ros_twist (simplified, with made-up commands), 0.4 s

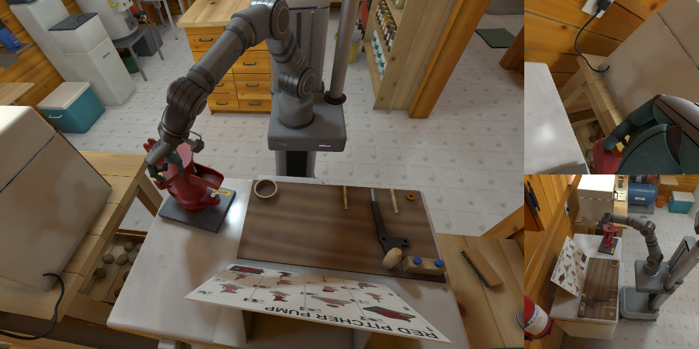R 501 -297 257, 1 0 -100, 43 -90 0, 20, tips 13 14 104, 13 57 104, 5 36 62. Base. Camera 854 20 722, -62 -14 -78, -12 99 -9

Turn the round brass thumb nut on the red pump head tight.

twist: {linear: {x: -0.056, y: -0.046, z: -0.003}, angular: {x: 0.00, y: 0.01, z: -0.01}}
gripper: {position: 0.024}
thumb: {thumb_x: 0.000, thumb_y: 0.000, thumb_z: 0.000}
index: {index_x: 0.002, index_y: 0.003, index_z: 0.002}
middle: {middle_x: 0.000, middle_y: 0.000, middle_z: 0.000}
cmd_vel: {linear: {x: 0.001, y: 0.001}, angular: {z: 0.001}}
